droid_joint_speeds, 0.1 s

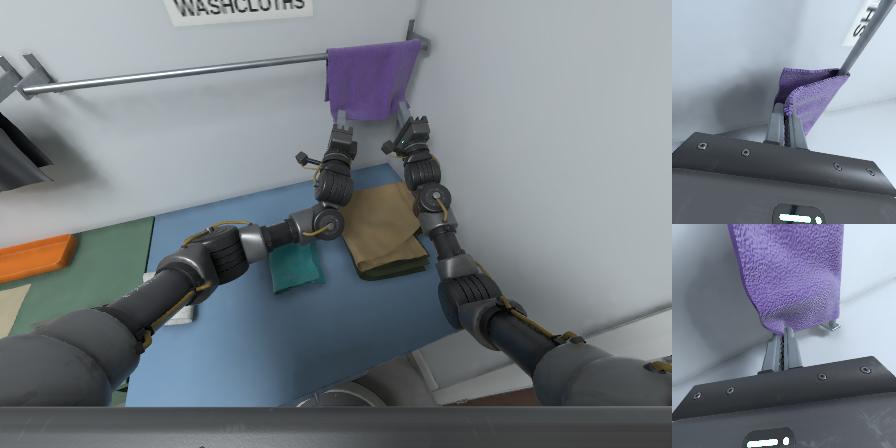R joints 38 3 -13 76 1 2 105, 803 -181 1092, 89 18 41, -39 -15 91, 3. L joints 56 1 -79 73 62 -30 -78, 739 -14 1097, 94 -9 34, -35 -19 92, 4. Torso joints 713. Base. Head 0 50. Camera 127 0 1404, 64 0 -77, 0 -100 0

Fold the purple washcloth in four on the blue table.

[-0.12, 0.12, -0.09, 0.31, 0.03, -0.29, 0.08, 0.97, -0.03, 0.00, -0.05, 0.14, 0.11, -0.09, -0.20, 1.00, 0.009, 0.000, 0.000, 0.00, 0.00, 0.00]
